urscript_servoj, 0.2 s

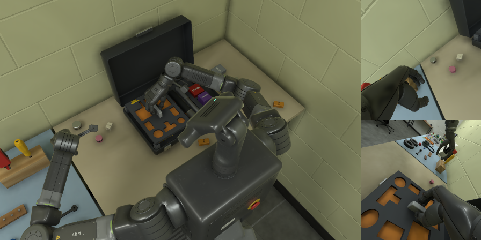R joints 58 30 -54 80 87 -77 -51, 499 -95 100, 0 0 -100, 3 100 0, 9, tips 15 35 124, 24 59 125, 7 59 125, -10 43 55, -22 42 51. L joints 55 59 -53 110 49 -73 45, 504 288 152, 0 0 -100, -100 0 0, 34, tips 15 -22 124, 24 -71 125, 6 -71 125, -10 -40 66, -21 -39 59. Torso joints 353. Base. Camera -258 328 1268, 46 -33 -82, -59 -81 0
servoj([1.0128, 0.5257, -0.9502, 1.4031, 1.5270, -1.3409, -0.8853]) # right
rq_move(232) # right
set_thumb([0.015, 0.035, 0.124]) # right
set_index([0.024, 0.059, 0.125]) # right
set_middle([0.007, 0.059, 0.125]) # right
set_ring([-0.010, 0.043, 0.055]) # right
set_little([-0.022, 0.042, 0.051]) # right
servoj([0.9587, 1.0280, -0.9324, 1.9163, 0.8577, -1.2817, 0.7939]) # left
rq_move(164) # left
set_thumb([0.015, -0.022, 0.124]) # left
set_index([0.024, -0.071, 0.125]) # left
set_middle([0.006, -0.071, 0.125]) # left
set_ring([-0.010, -0.040, 0.066]) # left
set_little([-0.021, -0.039, 0.059]) # left
set_torso([0.353])
set_base([0.000, 0.000, 0.0000])

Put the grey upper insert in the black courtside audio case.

servoj([1.0088, 0.5306, -0.9490, 1.4011, 1.5356, -1.3491, -0.9083]) # right
rq_move(255) # right
set_thumb([0.017, 0.056, 0.116]) # right
set_index([0.022, 0.048, 0.120]) # right
set_middle([0.006, 0.048, 0.120]) # right
set_ring([-0.010, 0.044, 0.055]) # right
set_little([-0.022, 0.042, 0.050]) # right
rq_move(163) # left
set_thumb([0.015, -0.021, 0.124]) # left
set_index([0.023, -0.071, 0.125]) # left
set_ring([-0.010, -0.041, 0.066]) # left
set_little([-0.021, -0.039, 0.060]) # left
set_base([0.000, 0.000, 0.0001])
